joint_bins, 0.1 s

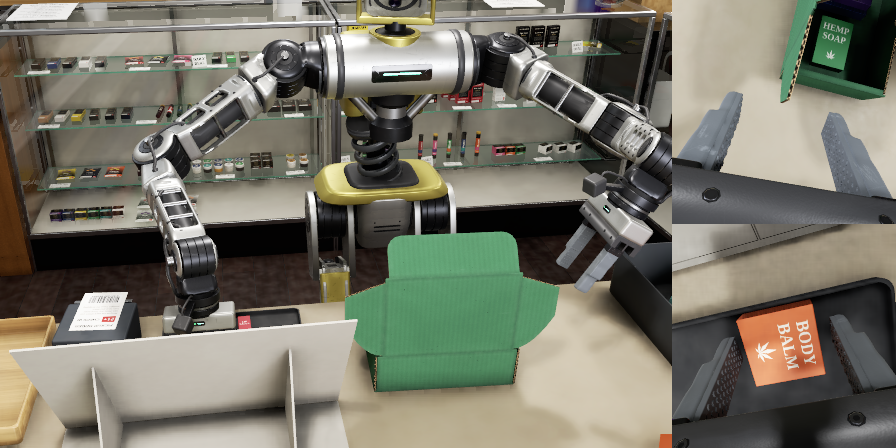R joints 42 56 -51 79 64 -72 17, 495 -403 21, 18 0 -98, -2 -100 0, 66. L joints 74 31 -55 60 92 -93 -66, 571 170 217, -2 -50 -87, -100 3 0, 60. Torso joints 444. Base. Camera 1477 -344 818, -87 14 -47, 15 99 0

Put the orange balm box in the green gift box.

128 128 128 128 128 128 127 61 128 128 128 128 128 128 128 140 128 128 128 128
